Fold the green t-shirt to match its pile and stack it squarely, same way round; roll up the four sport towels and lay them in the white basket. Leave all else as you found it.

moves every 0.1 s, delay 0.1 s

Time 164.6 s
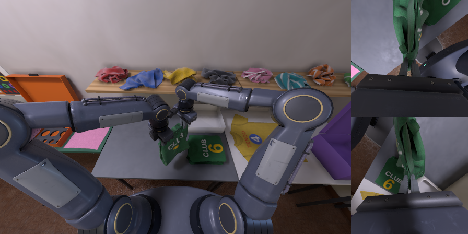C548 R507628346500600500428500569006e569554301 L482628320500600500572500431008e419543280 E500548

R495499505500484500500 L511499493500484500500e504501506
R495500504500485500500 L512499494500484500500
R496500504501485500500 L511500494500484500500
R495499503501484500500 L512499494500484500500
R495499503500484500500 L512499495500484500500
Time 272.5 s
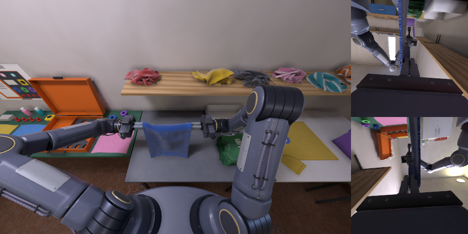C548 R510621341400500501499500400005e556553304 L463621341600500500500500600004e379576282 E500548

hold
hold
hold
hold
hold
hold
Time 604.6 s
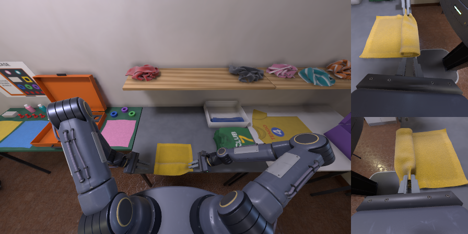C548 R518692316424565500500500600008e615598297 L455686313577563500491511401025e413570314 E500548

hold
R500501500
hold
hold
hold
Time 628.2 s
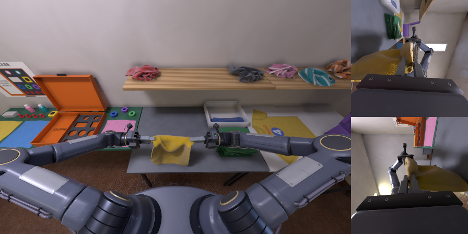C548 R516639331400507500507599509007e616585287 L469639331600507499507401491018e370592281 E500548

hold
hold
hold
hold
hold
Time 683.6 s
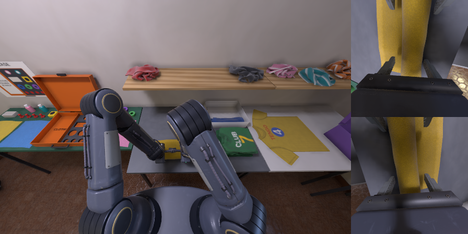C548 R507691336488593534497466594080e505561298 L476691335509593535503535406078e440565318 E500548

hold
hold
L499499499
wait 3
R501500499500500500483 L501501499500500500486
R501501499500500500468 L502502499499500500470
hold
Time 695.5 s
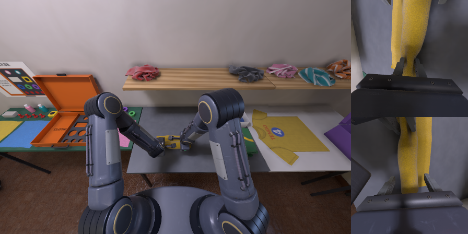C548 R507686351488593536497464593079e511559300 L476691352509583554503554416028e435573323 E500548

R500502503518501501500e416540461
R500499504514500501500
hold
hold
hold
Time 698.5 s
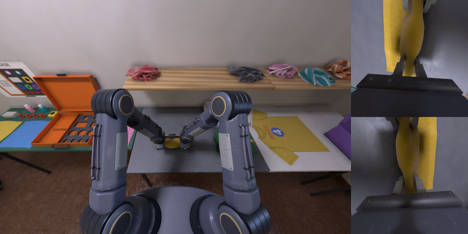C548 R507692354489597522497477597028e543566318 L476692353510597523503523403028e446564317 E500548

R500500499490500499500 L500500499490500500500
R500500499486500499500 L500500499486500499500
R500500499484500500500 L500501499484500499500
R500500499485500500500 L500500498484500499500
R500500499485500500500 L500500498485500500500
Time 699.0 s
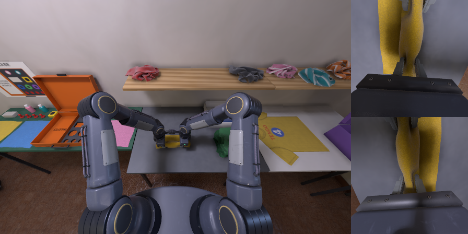C548 R507692354489599499497500600028e557576324 L476692353510599501503500400028e429574323 E500548

R500500499485500499500 L500500498485500500500
R501500499485500499500 L500500498484500499500
R500500499484500499500 L499500498484500499500
R500500499484500499500 L500500498484500500500
R500499498485500500500 L500499498484500500500
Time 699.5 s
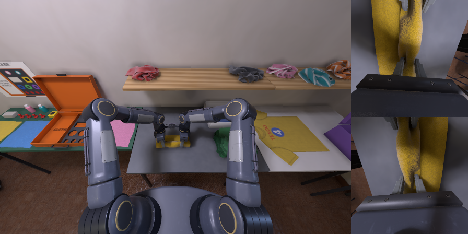C548 R507692354490596474497526597028e558586329 L476692353512596476503475403028e426583327 E500548

R500500498485500500500 L500499498484500500500
R501500498485500499500 L500500498484500500500
R501500499485500498500 L499500498484500500500
R500500498484500498500 L499500498484500500500
R500500498485500499500 L499501498485500500500
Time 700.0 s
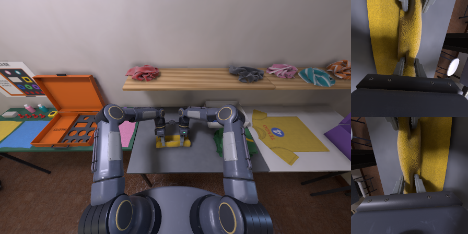C548 R507691354490583445497555583028e553602334 L476691353513583446503445416027e430599333 E500548

R500500498486500499500 L500500498485500500500
R500500499488500499500 L500500498488500500500
R500501499491500498500 L499501497491501501500
L499501497495501501500
R500502498499499499500 L500502497498500501500
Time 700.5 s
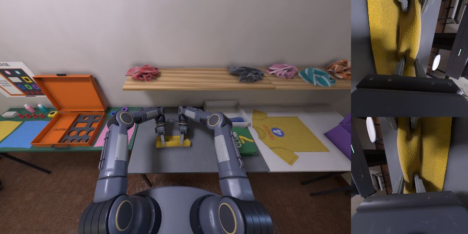C548 R507690354491569428498572570027e547613336 L476690353513570430501429430027e435609336 E500548

hold
L499502498
hold
R500500499500500499500 L499501498499500502500
R500498499498500499500 L499500498497500502500
R500498499498500498500 L498499498496500502500
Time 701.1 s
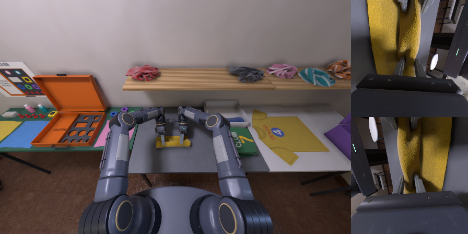C548 R507690354491568427497573569028e546614336 L476690353513569428502428431027e435610336 E500548

R500497499498500498500 L498498499497500502500
R500496499497500499500 L498498499497501502500
R501496499497500499500 L499498499497501501500
L500499498498500501500
L500499498
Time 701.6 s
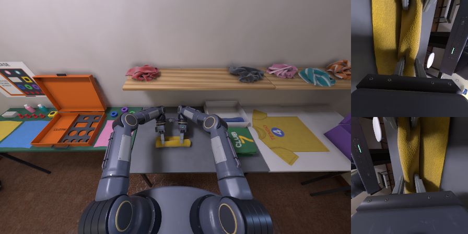C548 R507688354492565424498576565028e544616336 L475689353512565425502424435027e437612336 E500548

hold
hold
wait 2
R500500499 L500498497500500499520
R500501499499500501500 L501496495500500499530
L500494496500500499500
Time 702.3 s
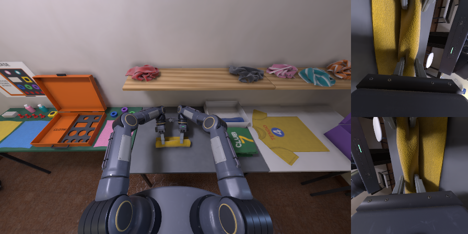C548 R507689354492564424498577564028e544617336 L476688352512564424502423436028e437612336 E500548

L500493499501500499539
L500491503504500500500
L500491507508500501539
L500494510513500501500
L500497510517500500512
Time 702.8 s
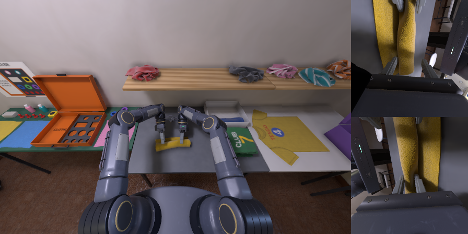C548 R507689354492564423498577564028e544617336 L476684355512572432502431427077e434604335 E500548

L500498507518500500500
L500498504518500501500
L500499500518500501500
L500499498518500501500
L499499498517500501500
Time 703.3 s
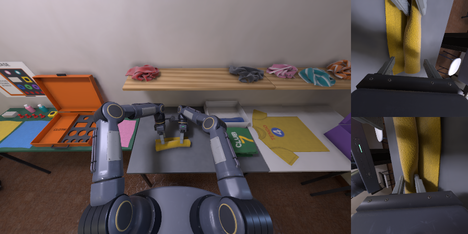C548 R507689354492564423498577564028e544617336 L476684357512590457503457410079e429591330 E500548

L500500498517500500500
L500500498517500500500
L500499497517500501500e496479487
L501499497517500501500
L501499496517500501500
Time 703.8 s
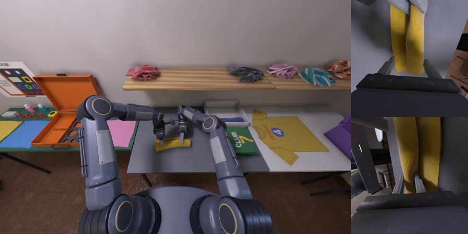C548 R507689354492564423498577564028e544617336 L475684356510599491503491400079e426574322 E500548

L500500496517500501500
L500502497518500500500
L500503499517500500500
L501504500517500501500
L501503501514500501500
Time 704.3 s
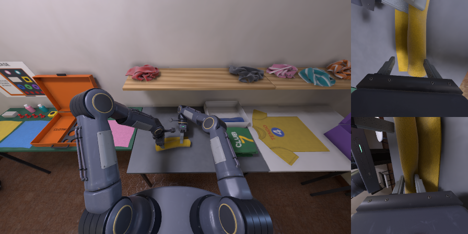C548 R507689354492564423498577564028e544617336 L475685356510597520503520402079e434564316 E500548

L502502497509500500500
L502506491505500499500e563495488
L500503499507500500500e571500483
L498497507508499501500
L498495507
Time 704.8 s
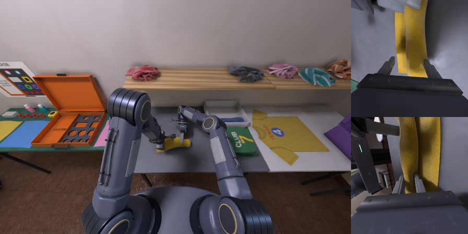C548 R507689354492564423498577564028e543617336 L476687356510593536503536407079e470559307 E500548

hold
hold
hold
L501496496496500500500
L500489496493500500500e436492512
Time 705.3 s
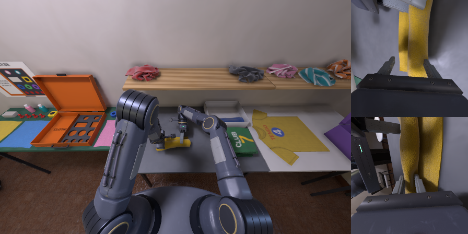C548 R506688354492564423498577564028e543617336 L476686355509593535503535406079e467558307 E500548

L497483499490500500500e417496512
L496480499488500500503
L496481497486500499500
L496484495485501498500
L495489496486501494500
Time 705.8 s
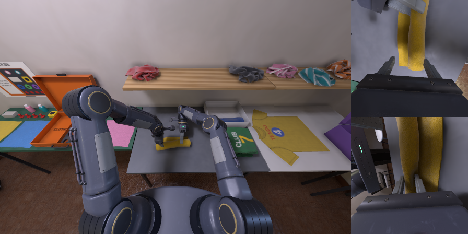C548 R507688354492564423498577564028e544617336 L474677355510599513503513401082e432559311 E500548

L493493498488500490500
L488494500490500488500
L484495501491500487500
L484497502492500489500
L487498502494500491500
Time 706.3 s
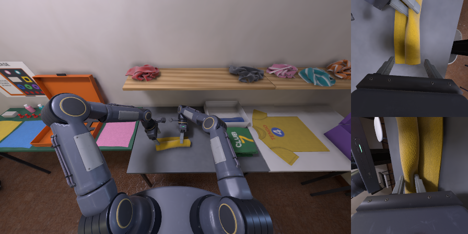C548 R507689354492564423498577564028e544617336 L468674355528596495504494400082e415566311 E500548

L492498501497500495500
L497499499499500498500
hold
L501500499
hold
hold
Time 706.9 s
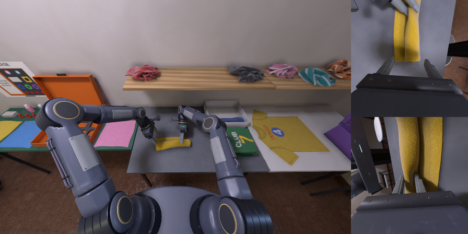C548 R507689354492564423498577564028e544617336 L465674356535593491503490401082e408570311 E500548

L497500496497493498500
L493500493494484495500
L489500490491475492500
L487501489489468490500
L487501489488466489500
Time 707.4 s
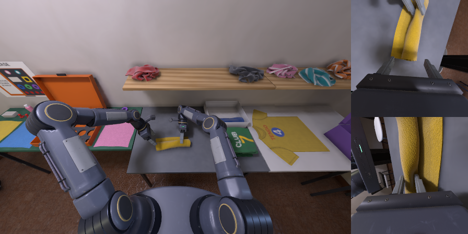C548 R507689354492564423498577564028e544617336 L461674352547588494535475409082e401570306 E500548

L488502491487465488500
L490502494485466489500
L491502495483467489500
L493502495479470490500
L494503496475472490500
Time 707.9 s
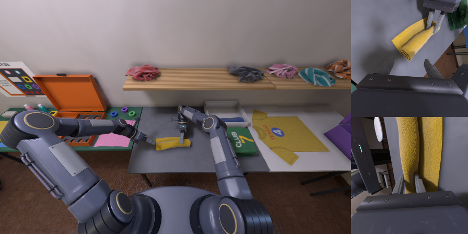C548 R507688354492564423498577564028e544617336 L455675349563577504569446452082e393572300 E500548

L495503497474474489500
L496503496474474489500
L497503497474474489500
L498504498473474489500
L499504499473475489500
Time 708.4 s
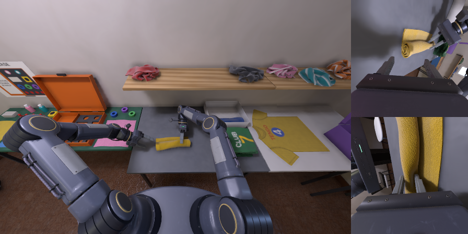C548 R507689354492564423498577564028e544617336 L453678348577563504560425527082e389579301 E500548

L500504500473475489500
L501506499471477489500
L501506498469481490500
L502507499468482490500
L503507499468482489500
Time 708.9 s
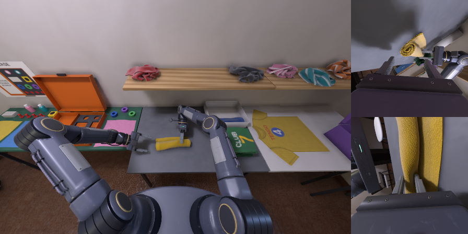C548 R507689354492564423498577564028e544617336 L453681348586550506524450583082e389585305 E500548

L503508499467482489500
L503508499469483489500
L502507500474485491500
L501505500482489494500
L501502500491495497500
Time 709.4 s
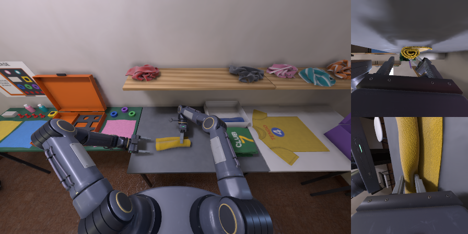C548 R507689354492564423498577564028e544617336 L454685348592538509492497600082e389593309 E500548

hold
hold
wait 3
L502499498
hold
hold
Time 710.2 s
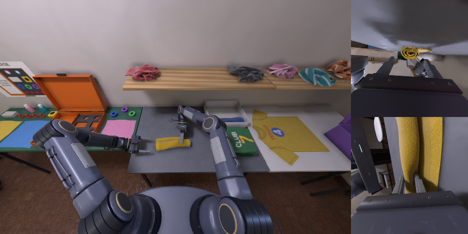C548 R507689354492564423498577564028e544617336 L454686348592537509491500600082e389593309 E500548

hold
L505501501
L509504502500500499500
L515507503500500498500
L519508503500499498500
L521507503
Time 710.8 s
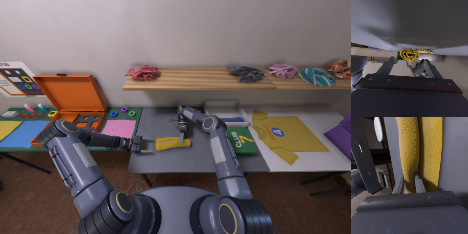C548 R507689354492564423498577564028e544617336 L458688349593536509491500600082e390598312 E500548

L521506502500500499500
L517504501
L513502500
hold
L503500499
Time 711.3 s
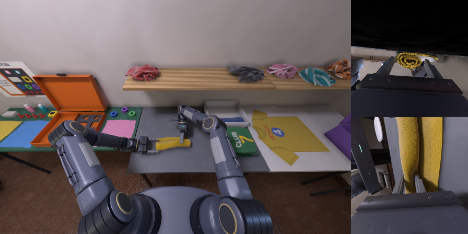C548 R507689354492564423498577564028e544617336 L467691350593534509490500600082e392601315 E500548

hold
hold
L500499499501500500484
L500499498501500500469
L501498498
L501498499
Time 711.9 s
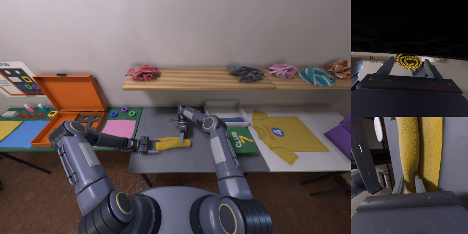C548 R507689354492564423498577564028e544617336 L467691350593534509490500600081e391601315 E500548

hold
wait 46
L501499499500500500490
L501498499500500500490
L501496499500500500490
L500495499
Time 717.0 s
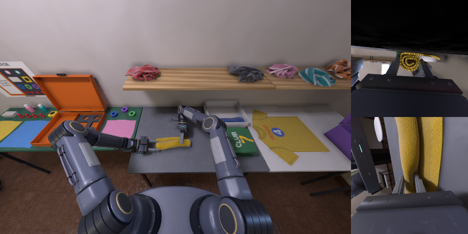C548 R507689354492564423498577564028e544617336 L467690350594534509490500600049e391600314 E500548

L500496500500500500490
L501497499500500500490
L501498499500500500490
L501499499500500500490
L500499499500500500497
